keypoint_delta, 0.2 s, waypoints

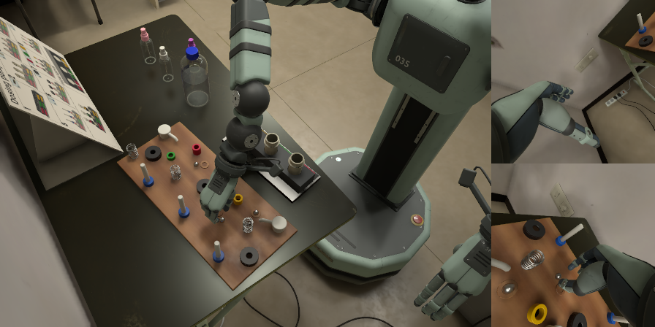R -43 781 395, 0 100 1, -60 0 -80, 12, tips 13 22 105, 13 57 105, 5 37 62, -9 34 55. L 311 612 193, 0 100 0, 73 0 69, 81, tips 13 10 103, 18 -89 104, 3 -89 105, -11 -90 102. Base. Camera 827, 1 83 56, 100 -1 0

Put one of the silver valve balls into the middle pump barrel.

R500518499503500503497500496t500500500i500500500m500500500r500500500 L500500500499500500499500500 B500500500
